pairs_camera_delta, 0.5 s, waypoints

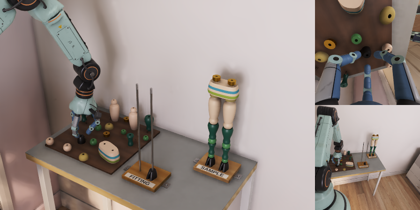R -278 93 1505, -17 86 49, -97 -5 -25, 37, tips 0 -26 146, 23 13 146, -23 13 147. Camera 1620, -1 -87 -50

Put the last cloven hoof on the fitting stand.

position x=+0 y=+21 z=+12 rotation rx=-0.3 ry=+0.0 rz=+0.0 grip=-1 thumb thumb_x=+0 thumb_y=+0 thumb_z=+0 index index_x=+0 index_y=+0 index_z=+0 middle middle_x=+0 middle_y=-1 middle_z=+0
